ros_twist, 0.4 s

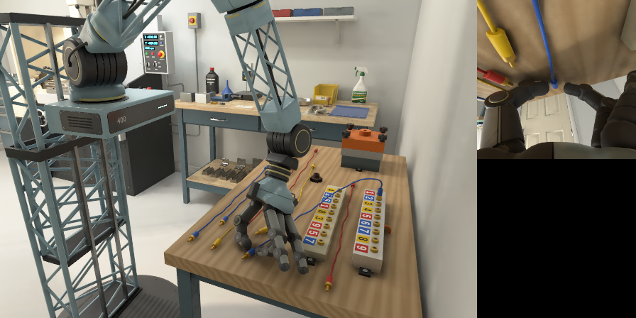R 591 -164 892, -16 -51 -85, 84 -52 15, 24, tips 0 -25 158, 30 125 157, 0 23 160, -30 125 157. Base. Camera 775 -762 1350, -32 88 -35, 94 34 0

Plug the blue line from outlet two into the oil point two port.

twist: {linear: {x: -0.008, y: -0.003, z: -0.011}, angular: {x: 0.00, y: 0.01, z: 0.17}}
gripper: {position: 0.024}
thumb: {thumb_x: 0.000, thumb_y: 0.000, thumb_z: 0.000}
index: {index_x: 0.000, index_y: 0.000, index_z: 0.000}
middle: {middle_x: 0.000, middle_y: 0.000, middle_z: 0.000}
ring: {ring_x: 0.000, ring_y: 0.000, ring_z: 0.000}
cmd_vel: {linear: {x: 0.000, y: 0.000}, angular: {z: 0.000}}
